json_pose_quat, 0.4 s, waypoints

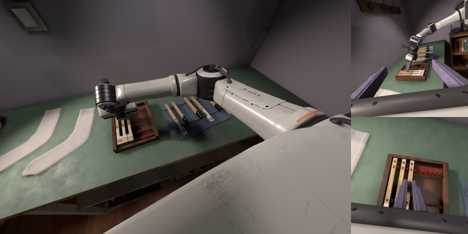R 589 8 51, 50 -5 -87, -10 -100 0, 11. L 420 336 261, 30 -95 -12, -95 -28 -13, 128. Base. Head -27 50. Camera 139 -35 496, 57 -29 -77, -45 -89 0
{"right": {"position": [0.589, 0.008, 0.051], "rotation": [0.012, 0.965, -0.047, 0.258], "gripper": 0.011}, "left": {"position": [0.420, 0.336, 0.261], "rotation": [0.355, 0.573, -0.483, 0.559], "gripper": 0.128}, "base": [0.000, 0.000, 0.000], "head": [-0.471, 0.873]}

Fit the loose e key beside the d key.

{"right": {"position": [0.589, 0.008, 0.050], "rotation": [0.016, 0.965, -0.046, 0.257], "gripper": 0.026}, "head": [-0.470, 0.873]}
